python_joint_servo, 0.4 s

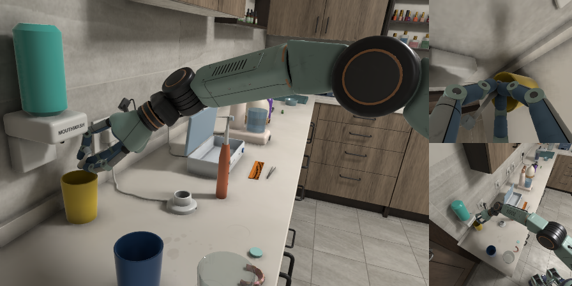R joints -27 59 41 48 41 107, 659 501 966, 27 74 -62, -22 -58 -78, 5, tips 0 -15 146, 3 2 145, -12 7 147. Torso joints 246. Camera 3 549 1240, 84 -44 -33, -44 -90 7
arm.servo_j([-0.477, 1.035, 0.723, 0.843, 0.715, 1.861])
arm.gripper.move(0.005)
arm.move_thumb(0.000, -0.015, 0.146)
arm.move_index(0.003, 0.002, 0.145)
arm.move_middle(-0.012, 0.007, 0.147)
torso.move(0.246)

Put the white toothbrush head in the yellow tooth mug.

arm.servo_j([-0.485, 1.098, 0.638, 0.824, 0.720, 1.891])
arm.gripper.move(0.000)
arm.move_thumb(0.000, -0.012, 0.145)
arm.move_index(0.003, 0.002, 0.144)
arm.move_middle(-0.010, 0.004, 0.145)
